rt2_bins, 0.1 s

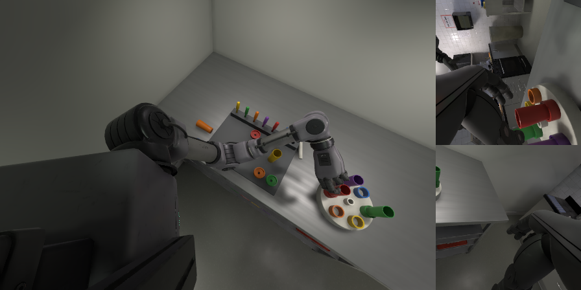R 486 -386 1139, 0 0 -100, 100 0 0, 96, tips 15 -12 123, 26 105 124, 5 106 125, -16 106 122, -40 102 103. L 591 98 1001, 69 -46 -55, 53 85 -4, 53, tips 14 -13 124, 24 -81 125, 5 -81 125, -11 -40 66, -27 -38 60. Base. Head 81 66. Camera 169 59 1530, 6 40 -91, 99 -15 0

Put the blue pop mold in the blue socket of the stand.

0 128 128 128 128 128 128 0 128 128 128 128 128 128 128 128 128 128 128 128 128 128 128 123 137 127 129 139 137 113 128 128 128 128 128 128 128 128 128 128 128 128 128 128 128 128 128 128 128 128
